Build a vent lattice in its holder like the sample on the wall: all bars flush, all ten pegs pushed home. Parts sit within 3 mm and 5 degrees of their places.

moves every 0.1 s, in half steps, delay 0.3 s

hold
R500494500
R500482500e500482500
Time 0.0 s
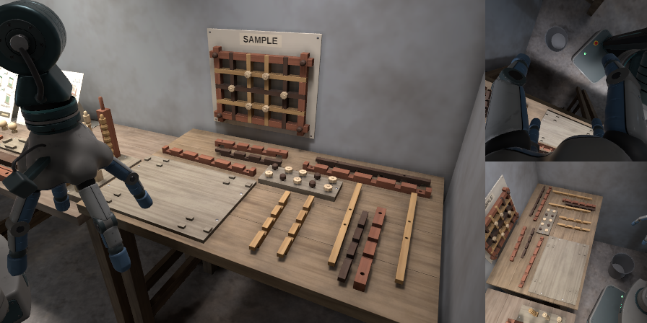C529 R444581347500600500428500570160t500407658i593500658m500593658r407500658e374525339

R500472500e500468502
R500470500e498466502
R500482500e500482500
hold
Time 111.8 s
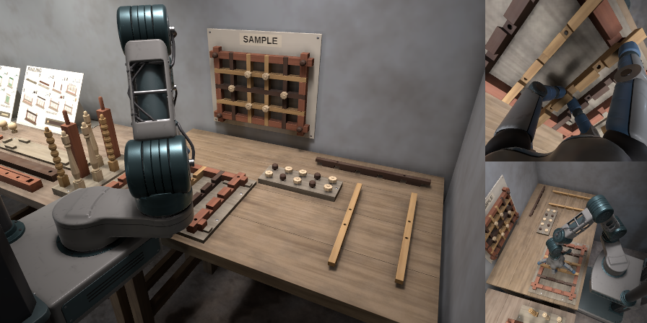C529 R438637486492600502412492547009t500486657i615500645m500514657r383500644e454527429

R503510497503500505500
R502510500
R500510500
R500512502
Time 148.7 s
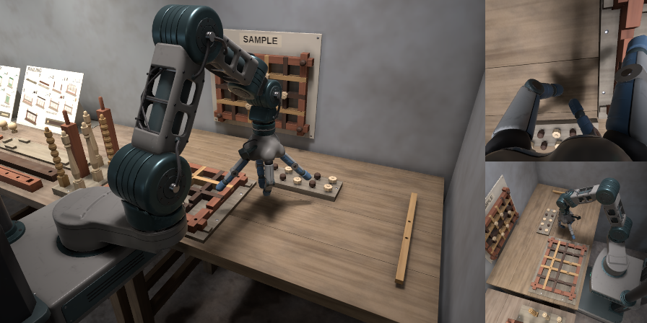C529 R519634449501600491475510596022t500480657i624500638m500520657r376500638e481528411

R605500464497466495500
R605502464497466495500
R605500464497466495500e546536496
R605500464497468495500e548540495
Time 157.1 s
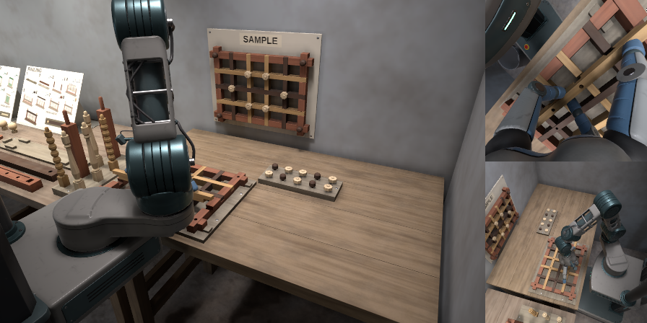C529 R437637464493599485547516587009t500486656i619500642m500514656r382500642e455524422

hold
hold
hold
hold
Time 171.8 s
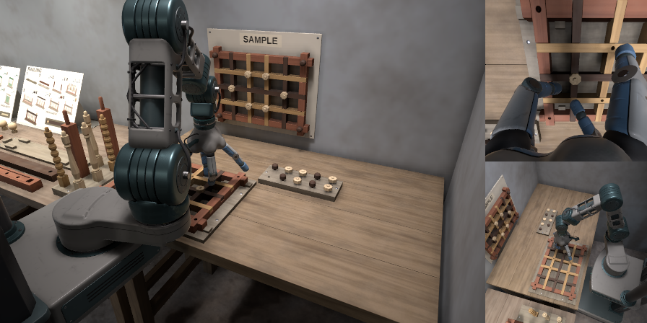C529 R479634470499600500471500596030t500475657i616500645m500524657r387500647e467525416

R594500543i502500498r498500498
R593500541
R594502543
R594502543
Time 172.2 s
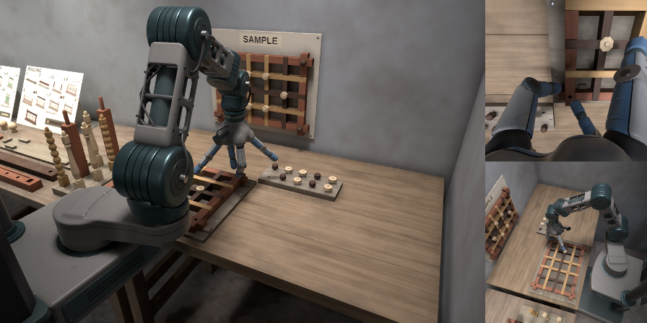C529 R499633479499600499471500596031t500475657i623500639m500525657r377500639e476530425

R591504539
R586506536
R575510533
R559514528
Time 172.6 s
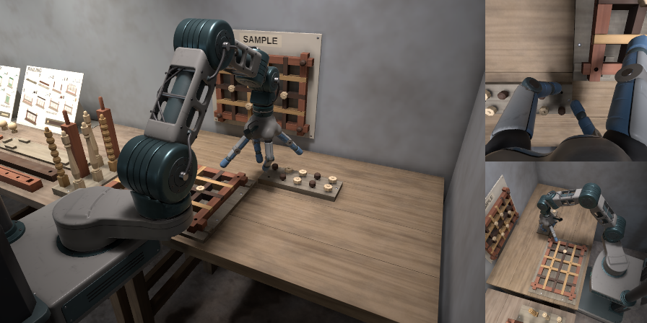C529 R519633487499600499471500596031t500475657i624500638m500525657r376500638e486538434

R539520520
R523522511
R509514504
hold
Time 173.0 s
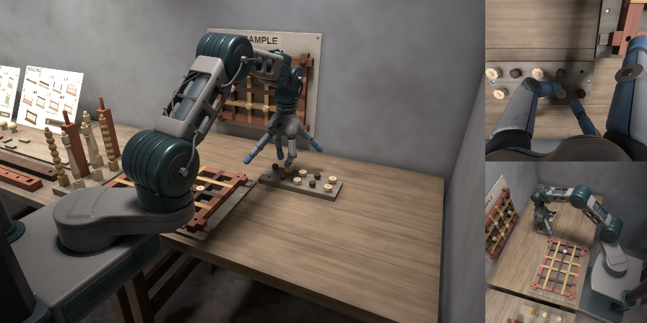C529 R534636494499600499471500596031t500475657i624500638m500525657r376500638e494545442

R498500502
hold
R500502500
R500514498
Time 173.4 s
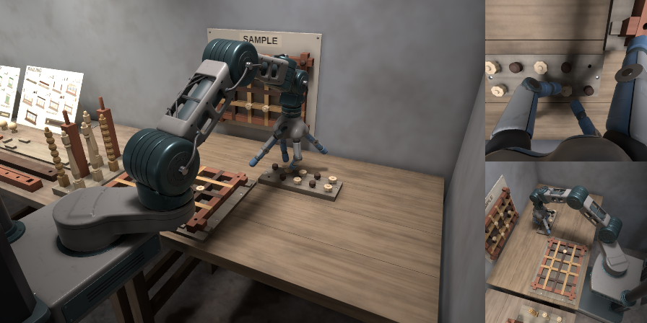C529 R536638495500600500471500596031t500475657i624500638m500525657r376500638e494547442

R500524498
R500526500
R500520500
R500510500
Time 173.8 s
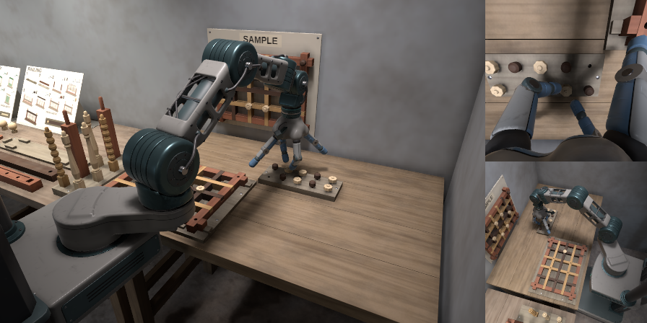C529 R536640495500600500471500596031t500475657i624500638m500525657r376500638e495548443

Re501508496
hold
Rt500505500m500496500
hold
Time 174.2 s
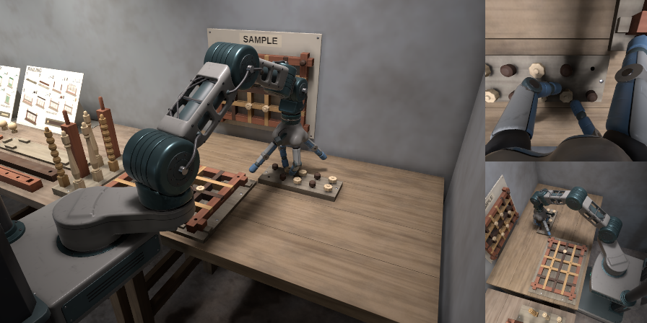C529 R536644495500600500471500596031t500475657i624500638m500525657r376500638e495549443

Rt500505500m500496500
Rt500504500m500496500
Rt500509495i499500501m500485493r502500502
Rt500518489i495500504m500472483r507500506
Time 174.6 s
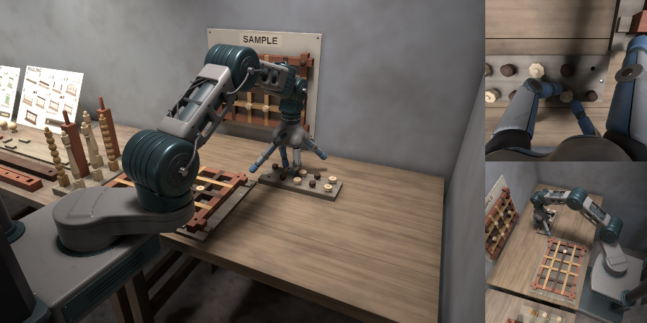C529 R536644495500600500471500596024t500479658i624500638m500522657r376500638e495550443

Rt500521487i493500506m500468479
Rt500518490i493500506m500471482r507500505
Rt500520489i493500505m500468479r507500505
Rt500520488i493500505m500467478r507500505
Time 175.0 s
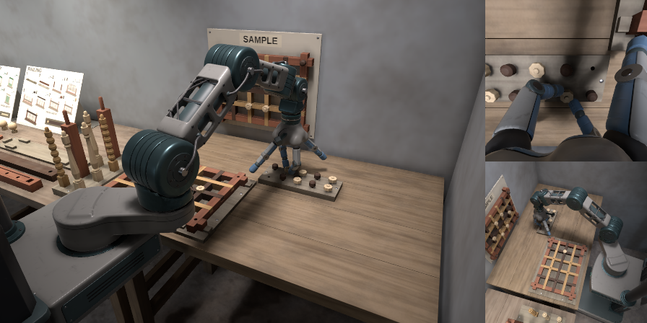C529 R536644495500600500471500596019t500482656i621500640m500520657r380500641e495550443

Ri493500505r507500505
R498496500i493500505r507500505
R498476500t500518490i493500505m500470480r507500504
R494456499t500513494i493500504m500477487r507500504
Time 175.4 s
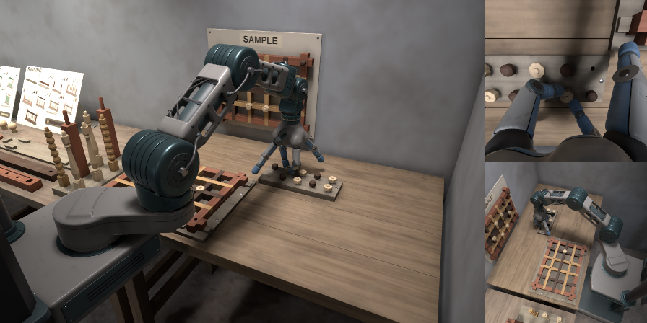C529 R536644495500600500471500596018t500482656i613500647m500520657r388500647e495550443

R465448498t500508497i493500504m500485492r508500504
R432452497i496500502r508500504
R407466496i496500502r507500503
R394482495t500511494i497500502m500482490r504500502
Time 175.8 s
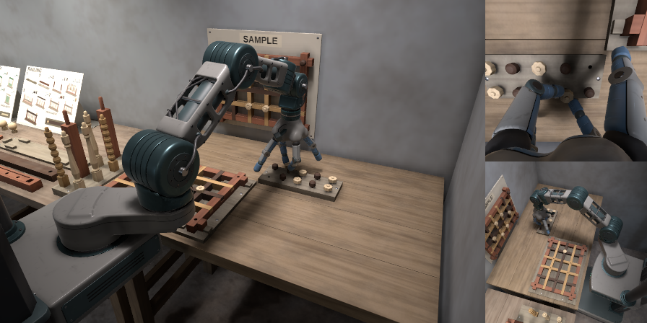C529 R535638495500600500471500596019t500482656i605500652m500520657r396500652e492545441

R388492494t500514493i497500501m500479488
R388496494t500515492m500476486
R388498494t500517490m500473483
R388500496t500520488i498500501m500470480
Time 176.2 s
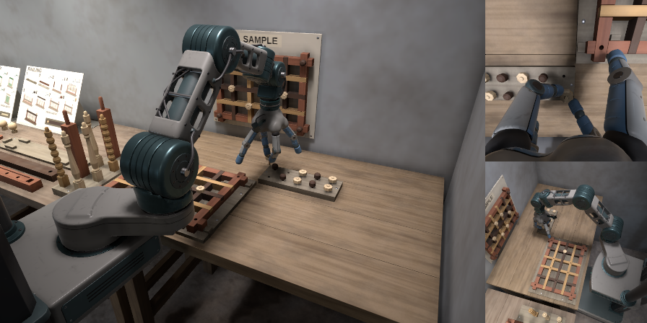C529 R514632494500600500471500596019t500481657i601500655m500519656r403500656e481535436

R388500496t500520488m500468479e455484483
R388500494t500521488m500467477
R390500494t500522487m500465475
R388500496
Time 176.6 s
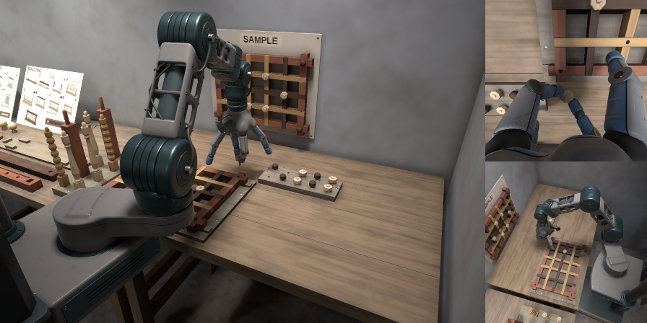C529 R491631493501600500471500596018t500482656i599500655m500519656r403500656e470530433

R388500496
R388500494
R390500494
R390500496
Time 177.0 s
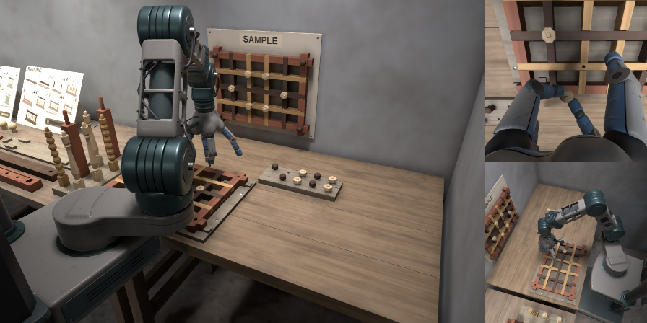C529 R467631492500600500471500596018t500482656i597500656m500519656r403500656e461527431

R390502496
R394502495
R409504496e466510512
R423506497
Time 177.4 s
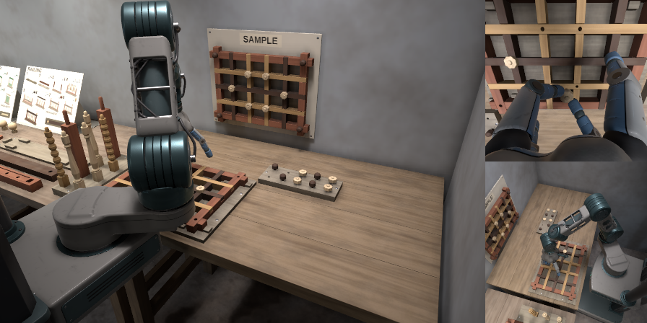C529 R443631491500600500471500596018t500482656i597500656m500519656r403500656e453526433

R444512496
R463516498
R484512500t500520489i499500500m500468478
Rt500514493i497500501m500475485r502500501
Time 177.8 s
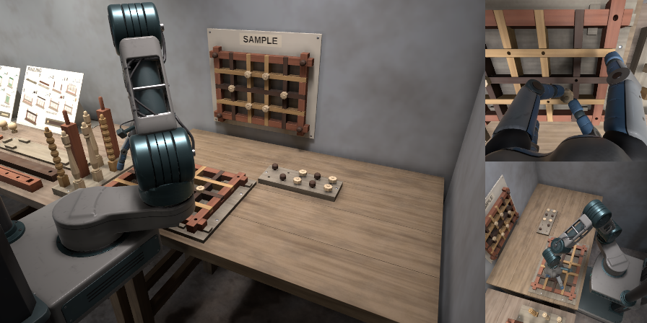C529 R424633490500600500471500596018t500482656i597500656m500519656r403500656e446527435

Rt500508496i496500501m500483491r503500501
Ri499500501m500484491r502500501
R500500500t500509496i501500500r499500500
R500504500i502500499
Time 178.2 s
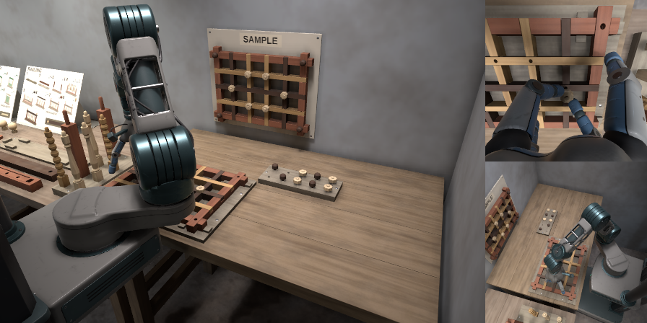C529 R421635490500600500471500596019t500482656i596500656m500519656r404500656e445528436

R502508500
R502508502
R502508500t500511495i501500500m500483491r500500499
R500508500
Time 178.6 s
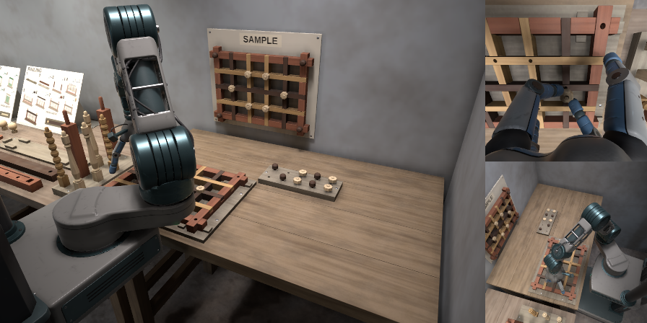C529 R421635490500600500471500596019t500480657i596500657m500519656r404500657e445528437

R500508500
R500510500
R500510500
R500512500
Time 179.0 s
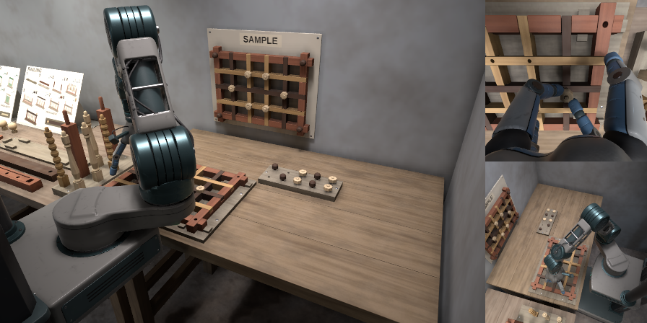C529 R421637490500600500471500596019t500480657i597500656m500519656r404500656e445528438

R500512500
R502510500
R500510500
R500510500
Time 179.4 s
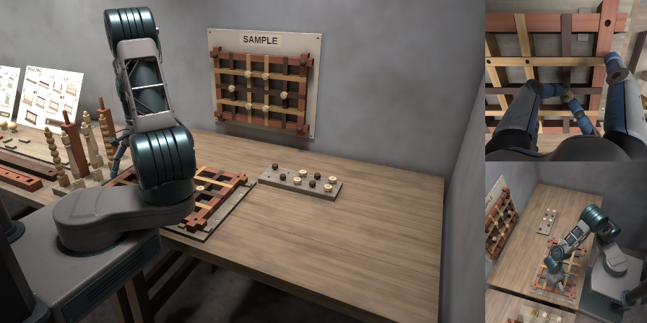C529 R421639490500600500471500596019t500480657i597500656m500519656r403500656e444529439

R500508500
R500504500
Rt500512494m500482490r499500500
Rt500515492m500478487
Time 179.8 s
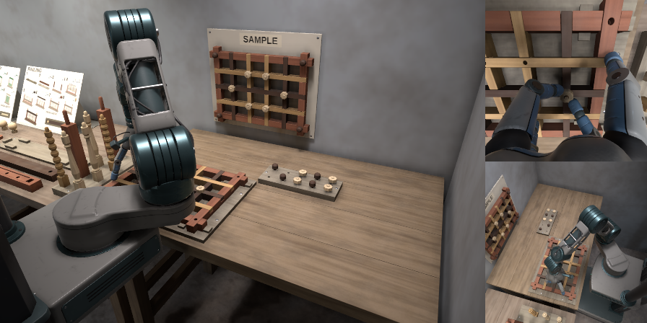C529 R421641490500600500471500596019t500480657i597500656m500519656r403500656e444530440

Rt500518490m500474484
Rt500522488m500468479
Rt500524485m500465474
Rt500520489m500471481
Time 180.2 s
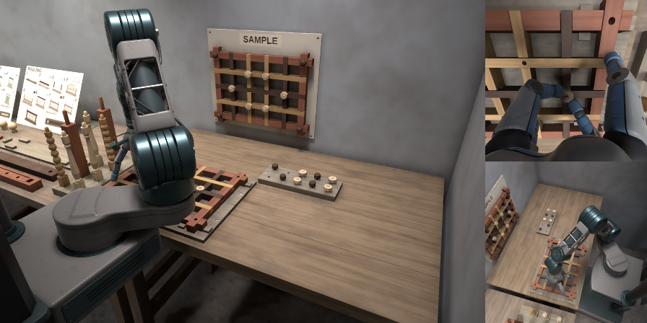C529 R421642490500600500471500596019t500481656i597500656m500519656r402500655e444530440

Rt500507497m500489495
Rt500499500m500501500
Rt500496500m500504500
hold
hold
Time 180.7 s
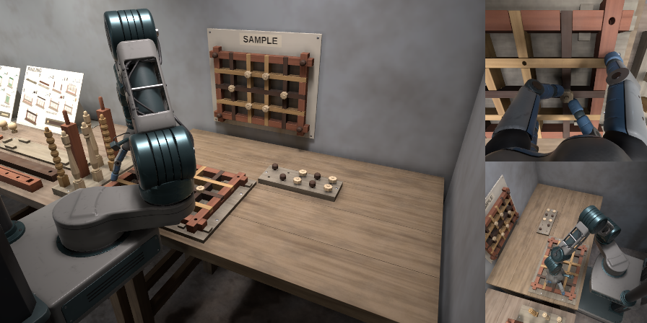C529 R421642490500600500471500596019t500481656i597500656m500519656r402500655e444530440

hold
hold
R500482500
R502462498
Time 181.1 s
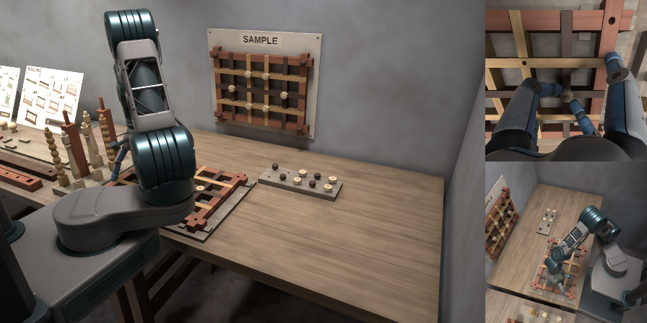C529 R421642490500600500471500596026t500477656i597500656m500522656r402500655e444530440

R503456487t500499501i509500495m500501501r491500496
R506464474t500498501i515500491m500502501r483500490
R508480470t500498501i519500488m500503501r482500489
R506496474r483500488
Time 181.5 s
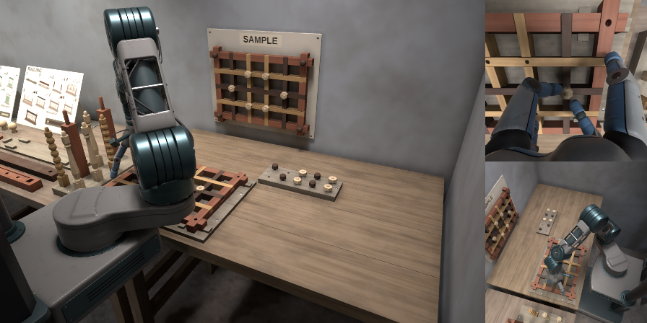C529 R421636489500600500471500596027t500477656i597500656m500523656r402500655e445527436

R505504485i512500491m500502501r488500491
Rt500499500i509500493r492500493
Ri507500494
hold
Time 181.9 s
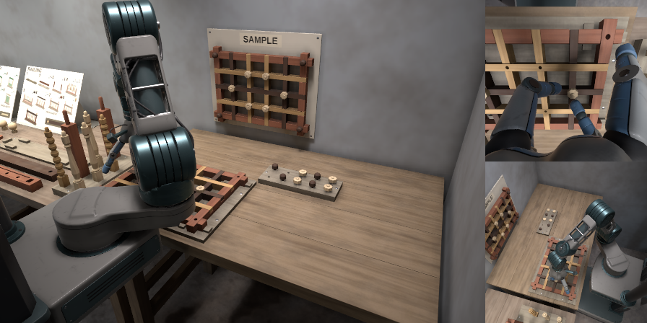C529 R423633484500600500471500596031t500475657i615500645m500525657r382500644e447525431

hold
R500504500i501500499r499500499
R500508500
R500510500
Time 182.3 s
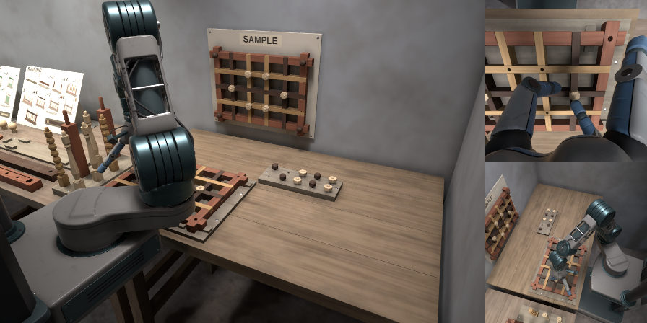C529 R423633483500600500471500596033t500474657i624500638m500526658r377500639e447525431

R500510500
R500510500
R500510500
R500510500
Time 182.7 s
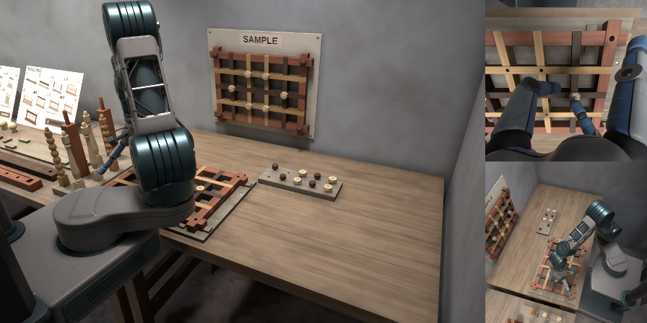C529 R423635483500600500471500596033t500474657i624500638m500526658r376500638e447526432

R500510500
R500508500
hold
hold
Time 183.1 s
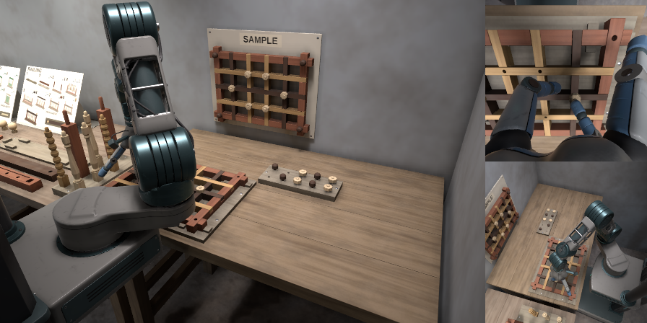C529 R423637484500600500471500596032t500474657i624500638m500525657r376500638e446526433

R502496498m500502501
R502488498
R500484500
R497486505
R491492525
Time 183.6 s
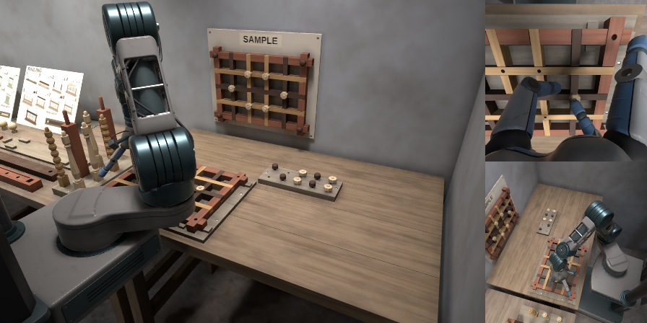C529 R423637484500600500471500596032t500474657i624500638m500526657r376500638e446526432

R487498544
R489500535
hold
R500498500
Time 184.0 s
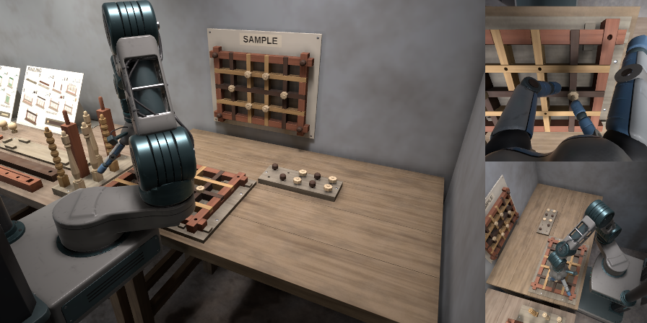C529 R422634487500600500471500596033t500474657i624500638m500526657r376500638e446527435

hold
R502500502m500499500
R519496502t500504498i499500501m500492497r501500501
R540492503t500502500i500500499m500497500r500500499
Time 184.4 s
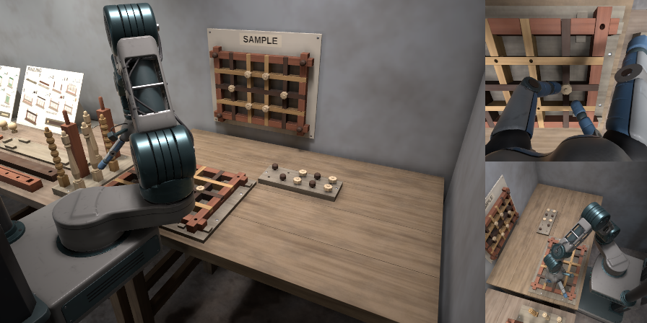C529 R421634490500600500471500596033t500474657i624500638m500526657r376500638e445527437

R565494506t500506498i499500501m500490496r501500501
R586498510t500512495i495500504m500482491r505500504
R601500510t500501500i501500500m500498499r499500500
R607500511t500496503m500507504
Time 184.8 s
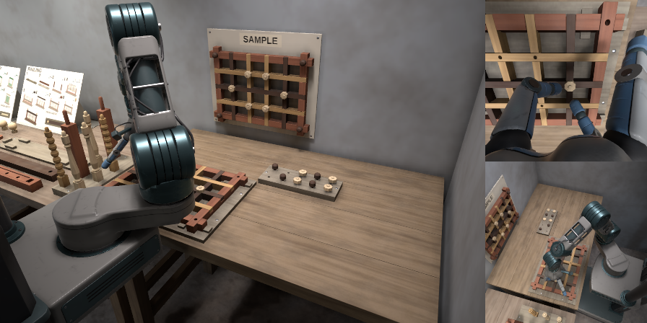C529 R427633491500600500471500596026t500477656i623500639m500522656r377500639e449526435

R607500511t500492504e538510494
R607500511
R607500509
R607500513
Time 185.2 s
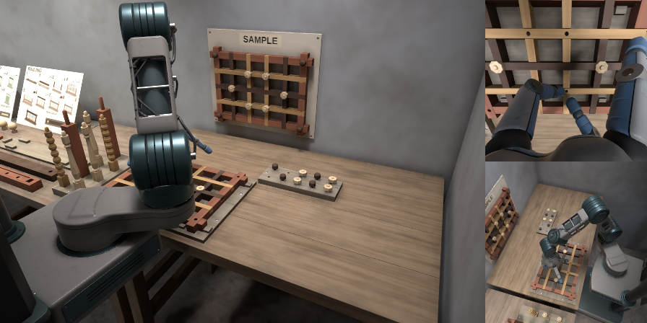C529 R448633493499600500471500596020t500479657i624500639m500518655r377500639e457527434

R607502511m500501500
R607500511
R607500511
R607500511
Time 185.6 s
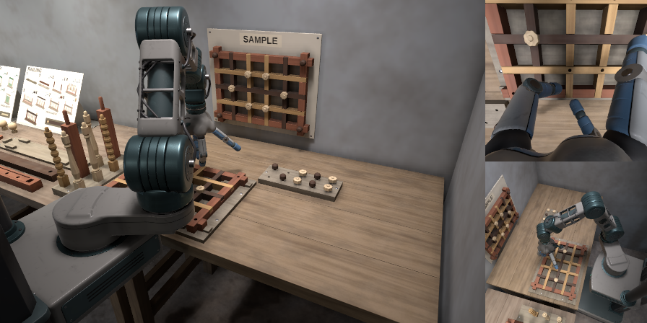C529 R471633495499600500471500596027t500476657i624500638m500523658r376500638e466530435

R607500511
R605500511
R603504512
R599506511e545536517
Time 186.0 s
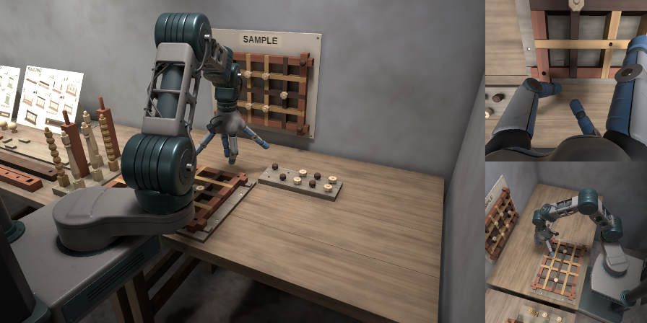C529 R494633497499600500471500596028t500476657i624500638m500523658r376500638e475534438

R586508510
R572510509
R549518508
R530522504
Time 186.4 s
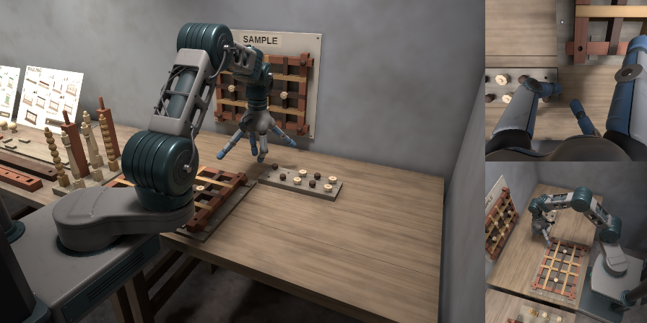C529 R516634499499600499471500596028t500476657i624500638m500523658r376500638e485541442

R513514501
hold
hold
R500512498502500498500
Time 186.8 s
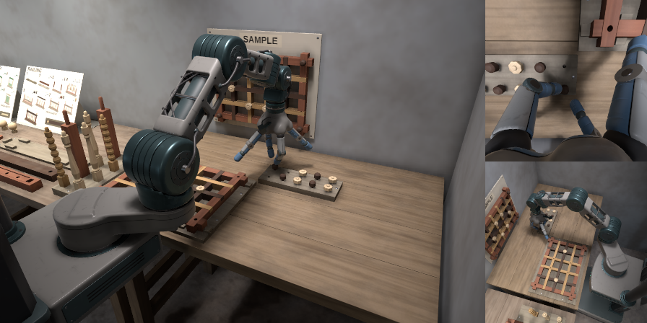C529 R525638500499600500471500596028t500476657i624500638m500523658r376500638e489545445

R500526498
R500528498
R500520500
R500510500
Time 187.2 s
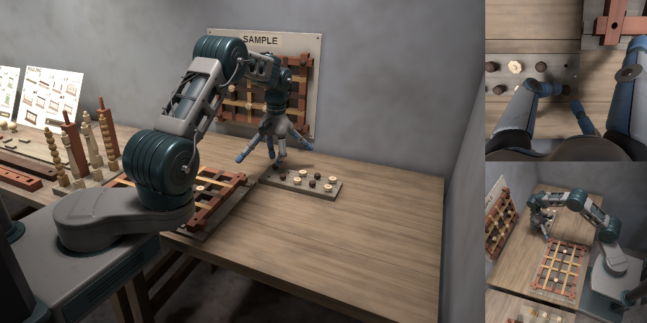C529 R525640500500600500471500596028t500476657i624500638m500523658r376500638e489546445

hold
hold
Rt500505500m500494500
hold
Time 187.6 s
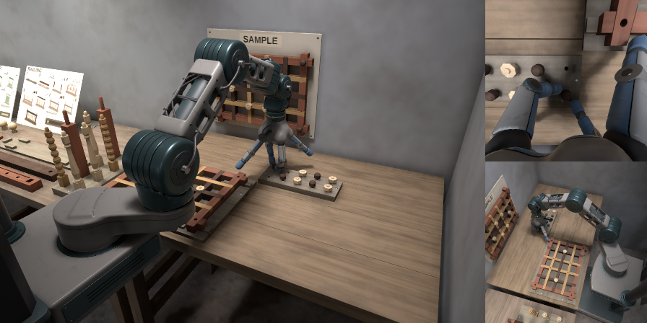C529 R525643500500600500471500596028t500476657i624500638m500523658r376500638e490547446

Rt500505500
Rt500501500m500498499
Rt500506497i499500501m500489495r501500501
Rt500513493i496500504m500479489r504500504
Rt500518490i493500506m500473484r507500506
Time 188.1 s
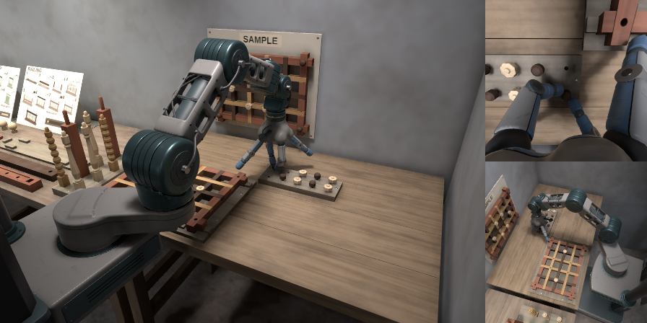C529 R525643500501600500471500596018t500481657i624500638m500518658r376500638e490547446

Ri493500506r507500506
Ri493500506r507500506
Ri493500505m500475484r507500505
Ri493500505r507500505
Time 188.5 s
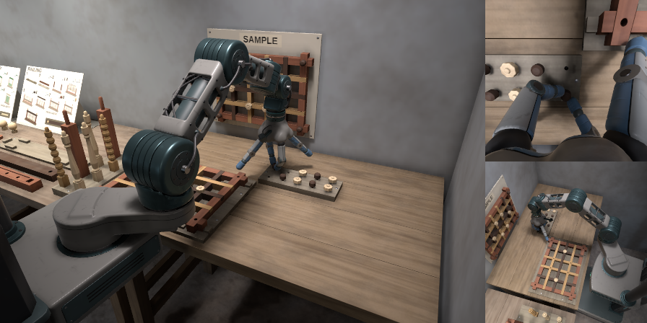C529 R525643500501600500471500596013t500483656i620500642m500515656r380500642e490547446

Ri493500505r506500505
Ri493500505r507500505
R500490500i493500504r506500504
R498470500i497500502r501500501
